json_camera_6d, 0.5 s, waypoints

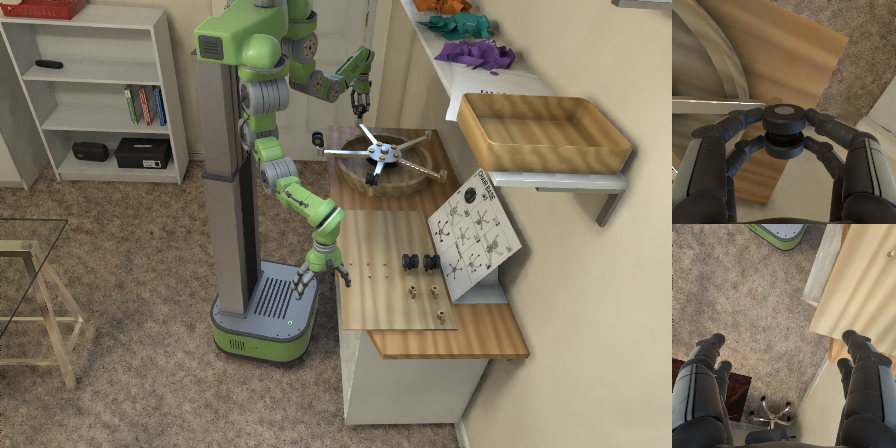R -40 172 1336, -7 75 65, 93 -19 32, 126, tips 18 -74 147, 18 74 147, -18 74 147, -18 -74 147. L 112 -554 2270, -5 75 66, -36 -63 69, 42, tips 19 29 145, 18 -29 145, -18 -28 145, -18 30 145. Base. Camera 1978, 7 -75 -65
{"right": {"position": [-0.040, 0.172, 1.336], "rotation": [-0.366, -0.630, 0.685, 0.928, -0.192, 0.319], "gripper": 0.126, "thumb": [0.018, -0.074, 0.147], "index": [0.018, 0.074, 0.147], "middle": [-0.018, 0.074, 0.147], "ring": [-0.018, -0.074, 0.147]}, "left": {"position": [0.112, -0.554, 2.270], "rotation": [-0.932, 0.198, -0.304, -0.359, -0.630, 0.689], "gripper": 0.042, "thumb": [0.019, 0.029, 0.145], "index": [0.018, -0.029, 0.145], "middle": [-0.018, -0.028, 0.145], "ring": [-0.018, 0.030, 0.145]}, "base": [0.000, 0.000, 0.000]}

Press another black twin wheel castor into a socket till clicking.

{"right": {"position": [-0.038, 0.169, 1.338], "rotation": [-0.366, -0.629, 0.686, 0.928, -0.190, 0.321], "gripper": 0.126, "thumb": [0.018, -0.074, 0.147], "index": [0.018, 0.074, 0.147], "middle": [-0.018, 0.074, 0.147], "ring": [-0.018, -0.074, 0.147]}, "left": {"position": [0.111, -0.554, 2.268], "rotation": [-0.931, 0.190, -0.312, -0.359, -0.626, 0.692], "gripper": 0.046, "thumb": [0.019, 0.032, 0.145], "index": [0.018, -0.030, 0.145], "middle": [-0.018, -0.030, 0.145], "ring": [-0.018, 0.032, 0.146]}, "base": [0.000, 0.000, 0.000]}
